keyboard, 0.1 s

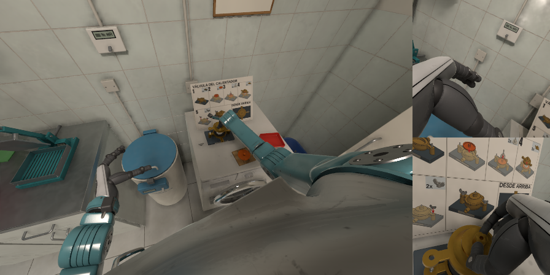R 84 611 582, -29 94 19, 48 -2 87, 6, tips 17 31 107, 18 61 109, 7 44 63. L -234 391 222, 46 33 83, 85 12 -51, 96, tips 15 12 123, 21 -106 124, 4 -106 125. Base. Camera 725, 0 78 62, 100 0 0

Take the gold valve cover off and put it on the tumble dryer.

R> a1 r9 s1 x6
